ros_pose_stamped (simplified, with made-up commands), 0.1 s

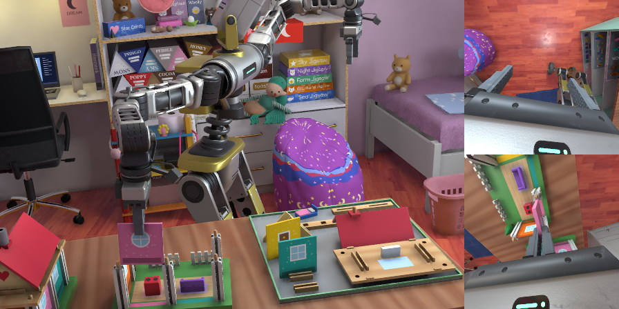R 125 -757 1023, -6 -2 -100, 40 -92 0, 5. L 363 420 1151, 0 0 -100, 0 -100 0, 110. Base. Camera 751 -1679 1608, -37 86 -36, 93 37 -6
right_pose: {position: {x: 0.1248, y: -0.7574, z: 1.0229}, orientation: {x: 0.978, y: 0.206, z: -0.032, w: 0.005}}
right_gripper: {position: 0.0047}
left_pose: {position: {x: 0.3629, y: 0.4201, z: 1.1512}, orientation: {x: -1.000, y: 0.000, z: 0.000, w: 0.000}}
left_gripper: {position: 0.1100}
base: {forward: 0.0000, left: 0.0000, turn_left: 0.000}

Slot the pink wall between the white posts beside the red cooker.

right_pose: {position: {x: 0.1259, y: -0.7570, z: 1.0204}, orientation: {x: 0.978, y: 0.207, z: -0.031, w: 0.005}}
right_gripper: {position: 0.0000}
left_pose: {position: {x: 0.3628, y: 0.4202, z: 1.1512}, orientation: {x: -1.000, y: 0.000, z: 0.000, w: 0.000}}
base: {forward: 0.0000, left: -0.0001, turn_left: 0.000}
